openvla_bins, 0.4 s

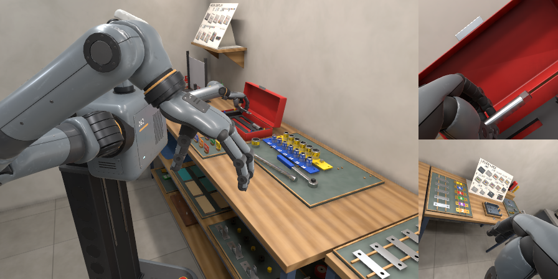R 1 48 497, 2 91 42, 97 9 -23, 96, tips 17 -13 122, 29 106 123, 6 107 125, -18 107 121. L 197 -172 1717, 38 79 48, -85 50 -16, 10, tips 17 -35 123, 25 -62 124, 6 -61 124, -13 -42 57. Base. Camera 1453, -2 -91 -42

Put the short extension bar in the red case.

128 128 128 128 128 128 255 128 128 128 128 128 128 128 128 128 128 128 128 126 130 137 129 128 126 0 128 128 128 128 128 128 128 128 128 128 128 128 128 128 128
